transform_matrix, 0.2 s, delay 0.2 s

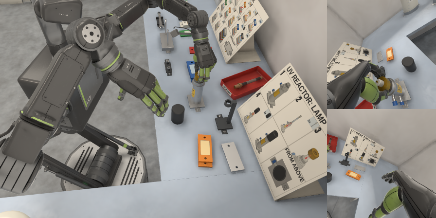R 359 -169 416, 0 0 -100, 100 0 0, 96, tips 15 -12 123, 21 106 124, 4 106 125, -13 107 122, -28 104 102. L 471 219 169, 0 -1 -100, -54 84 -1, 33, tips 15 -22 124, 24 -70 125, 6 -71 125, -10 -43 56, -22 -42 51. Base. Camera 524 -582 937, -16 60 -78, 97 25 0
right matrix: 0.000 1.000 -0.001 0.359 1.000 0.000 -0.001 -0.169 -0.001 -0.001 -1.000 0.416; gripper: 0.096; thumb: 0.015 -0.012 0.123; index: 0.021 0.106 0.124; middle: 0.004 0.106 0.125; ring: -0.013 0.107 0.122; little: -0.028 0.104 0.102
left matrix: -0.839 -0.544 -0.001 0.471 -0.544 0.839 -0.007 0.219 0.004 -0.005 -1.000 0.169; gripper: 0.033; thumb: 0.015 -0.022 0.124; index: 0.024 -0.070 0.125; middle: 0.006 -0.071 0.125; ring: -0.010 -0.043 0.056; little: -0.022 -0.042 0.051
base: 0.000 0.000 0.000

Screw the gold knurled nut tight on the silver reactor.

right matrix: 0.000 1.000 -0.003 0.359 1.000 0.000 0.000 -0.170 0.000 -0.003 -1.000 0.416
left matrix: -0.961 0.275 -0.008 0.471 0.275 0.961 -0.001 0.220 0.008 -0.003 -1.000 0.168; gripper: 0.019; thumb: 0.016 -0.045 0.118; index: 0.023 -0.058 0.122; middle: 0.006 -0.060 0.121; ring: -0.010 -0.042 0.056; little: -0.021 -0.041 0.051
